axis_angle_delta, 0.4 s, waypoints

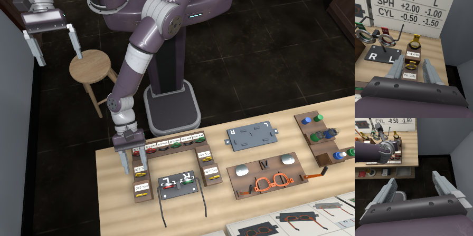R 216 -362 322, 68 0 -73, 11 -99 10, 94. L 544 -227 122, 84 -1 -54, -2 -100 0, 50. Base. Camera 673 -118 782, -38 9 -92, 23 97 0

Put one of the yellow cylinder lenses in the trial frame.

right rotation: -0.22 -0.98 0.00 0.1
left position: 0.4 0.0 -0.7; gripper: 3.3
base: 0.0 0.0 0.0
